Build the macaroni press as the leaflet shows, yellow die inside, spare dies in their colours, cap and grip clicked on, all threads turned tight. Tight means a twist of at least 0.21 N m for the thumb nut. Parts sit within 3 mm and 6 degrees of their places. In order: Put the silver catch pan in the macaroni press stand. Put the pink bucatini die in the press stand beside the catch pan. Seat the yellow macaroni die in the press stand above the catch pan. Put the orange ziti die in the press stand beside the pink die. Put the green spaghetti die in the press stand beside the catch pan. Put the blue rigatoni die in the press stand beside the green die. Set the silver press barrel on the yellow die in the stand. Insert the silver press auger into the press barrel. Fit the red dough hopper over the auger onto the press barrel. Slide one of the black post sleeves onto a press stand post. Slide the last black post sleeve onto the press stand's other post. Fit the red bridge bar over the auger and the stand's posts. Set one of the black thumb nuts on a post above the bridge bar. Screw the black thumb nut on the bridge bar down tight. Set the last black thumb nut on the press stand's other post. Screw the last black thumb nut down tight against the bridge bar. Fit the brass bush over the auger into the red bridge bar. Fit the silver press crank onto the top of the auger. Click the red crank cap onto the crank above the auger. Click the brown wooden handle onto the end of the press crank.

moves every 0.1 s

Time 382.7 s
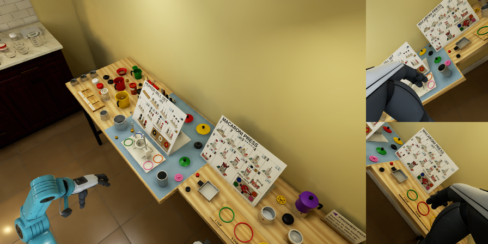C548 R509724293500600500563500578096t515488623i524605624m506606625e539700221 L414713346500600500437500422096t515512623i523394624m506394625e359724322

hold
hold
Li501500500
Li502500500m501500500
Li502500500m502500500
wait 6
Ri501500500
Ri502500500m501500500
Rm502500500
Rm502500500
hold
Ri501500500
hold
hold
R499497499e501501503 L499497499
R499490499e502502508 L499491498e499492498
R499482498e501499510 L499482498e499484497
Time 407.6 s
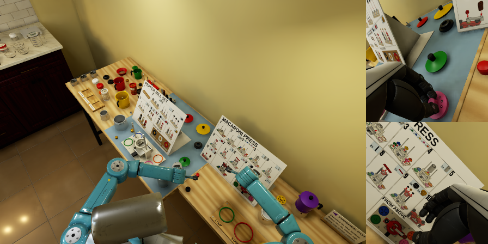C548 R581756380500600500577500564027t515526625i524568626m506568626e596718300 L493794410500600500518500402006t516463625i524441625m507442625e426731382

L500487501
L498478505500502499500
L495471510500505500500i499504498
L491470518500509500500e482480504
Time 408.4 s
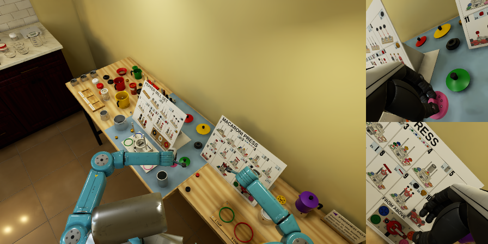C548 R581756380500600500577500564027t515526625i524568626m506568626e596718300 L484777424500600500489500401006t516463624i524441625m506443625e411721385

L476498523501519500500
L474501519500519500500
L473503515500519500500t500490497m500505498e465503498
L471505511500519499500t500489497i499505499e464502496
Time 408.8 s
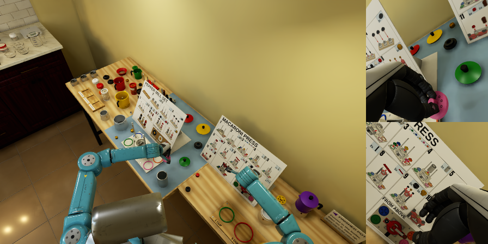C548 R581756380500600500577500564027t515526625i524568626m506568626e596718300 L474777432500600500463500407006t516463624i524441625m506443625e397722385

L470506507500519499500m500506498
L468507503500519500500
L466508499500519500500
L465510496500518500500
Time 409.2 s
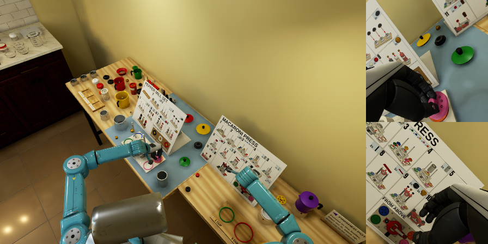C548 R581756380500600500577500564027t515526625i524568626m506568626e596718300 L460781432501600500439501421006t516463625i523441625m506443626e381725382

L465511493500517500500
L470509492500515500500
L477507492500512500500
L486504495500507500500
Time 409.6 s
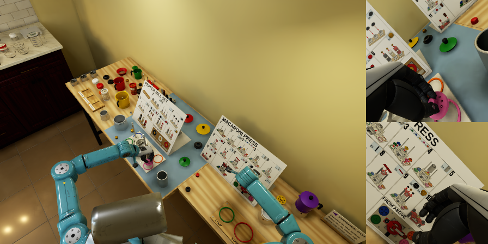C548 R581756380500600500577500564027t515526625i524568626m506568626e596718300 L448784429501600500425501434006t516463625i523441625m506443626e369728377

L494502498
hold
L500500500499500501500
hold
